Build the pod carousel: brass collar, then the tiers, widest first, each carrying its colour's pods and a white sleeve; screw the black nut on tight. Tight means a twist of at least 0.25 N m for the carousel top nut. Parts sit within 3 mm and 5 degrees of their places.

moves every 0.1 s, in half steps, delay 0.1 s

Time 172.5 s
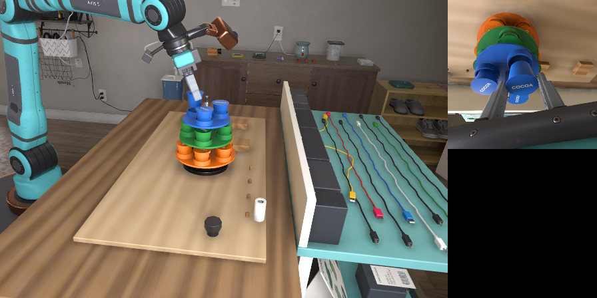C527 R482567467533594508475500597047

R499524502
R496528501
R496526501
R496522501502502500507
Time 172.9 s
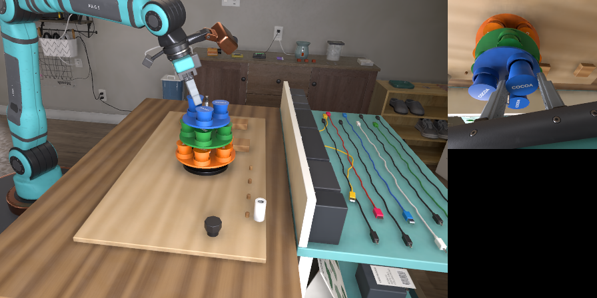C527 R482571467533594508475500597047

hold
hold
R499500502500500500500
hold
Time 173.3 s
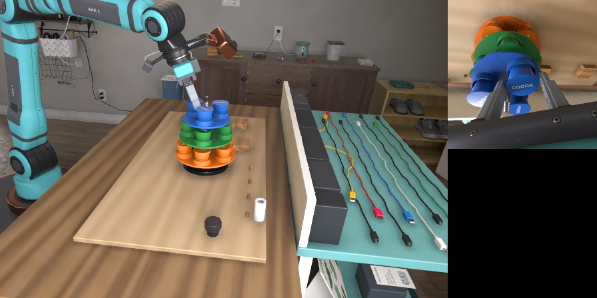C527 R482573467533594509476500597054

hold
R499480502
R498458500
R503432495
R509414486498496500500
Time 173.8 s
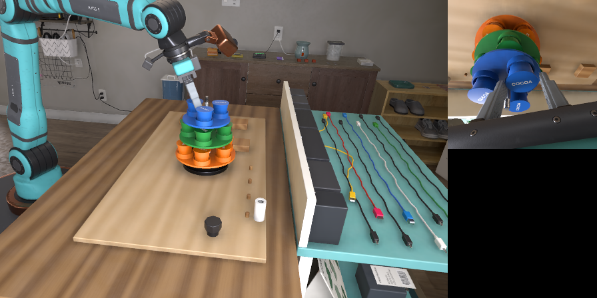C527 R482569467533594509476500597054

R523416460499490504500
R540432433498482509497
R556464406497476513500
R566498388495470515500
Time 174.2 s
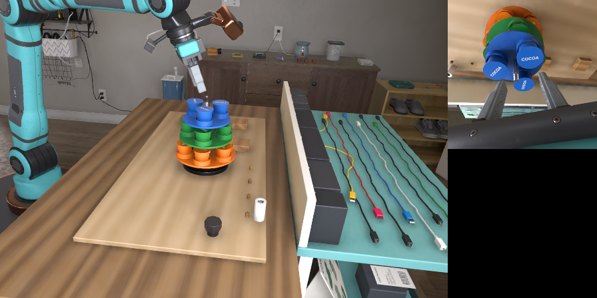C527 R487558459530595510469500595051

R568528381494466516497
R568548381492464516500
R567564383492462516497
R565572386490462517500
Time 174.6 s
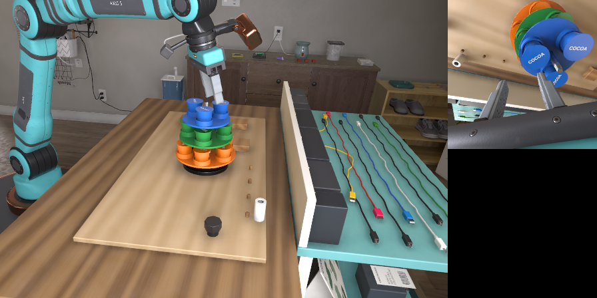C527 R498563442520597511452500588045

R566578388489462515497
R564580388489462515500
R564582388487464515500
R564582388487464515500
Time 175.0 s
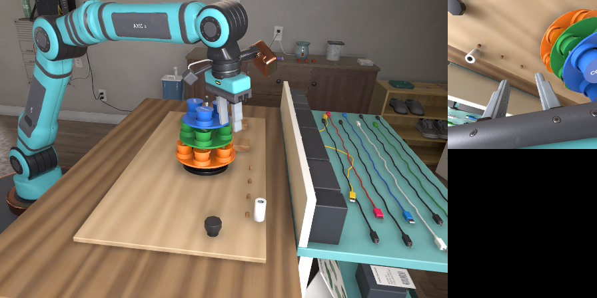C527 R508575425510599508436500577042

R562584391487464513500
R560584391486464511500
R556586400488470509500
R551584412490476509500
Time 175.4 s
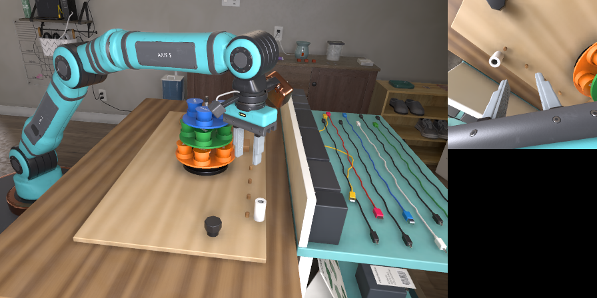C527 R518588408502600503423500564042

R538572433
R525556457497492503500
R511534479
hold
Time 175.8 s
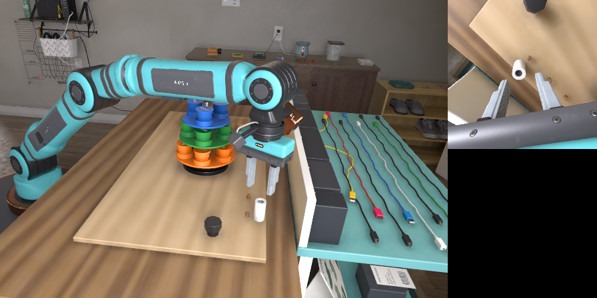C527 R523598400500600501419500559042

hold
hold
hold
hold
R498516500
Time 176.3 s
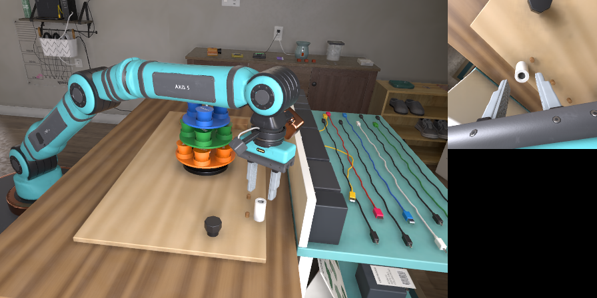C527 R523600399500600500419500559042

R498532500
R498540500
R499534502
R499520502
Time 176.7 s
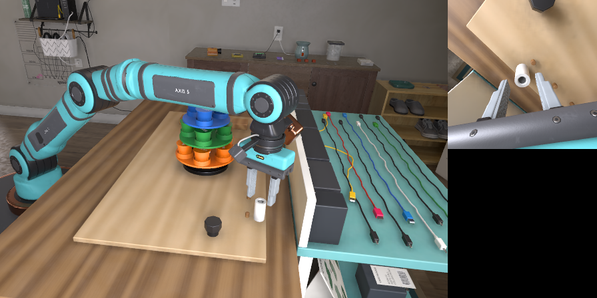C527 R524605399500600500419500559042

hold
hold
R499498502498500499495
hold
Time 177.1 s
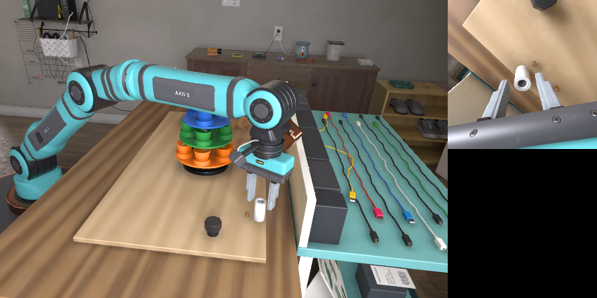C527 R524606399500600500419500559037

R499496502500500500495
R499496502500500500500
R498496500500500500495
hold
